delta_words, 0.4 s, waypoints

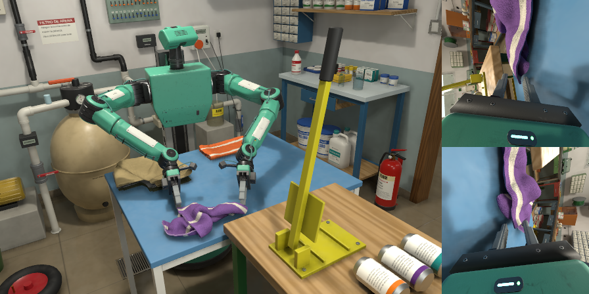R -196 723 1116, 24 50 -83, 14 -87 -48, 34. L 44 720 1121, -13 50 -86, 10 87 49, 35. Base. Camera 1586, -2 41 91, 100 5 0

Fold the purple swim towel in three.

R right 7 down 6 near 25 L left 5 down 10 near 27 tipaway 0 B500500500
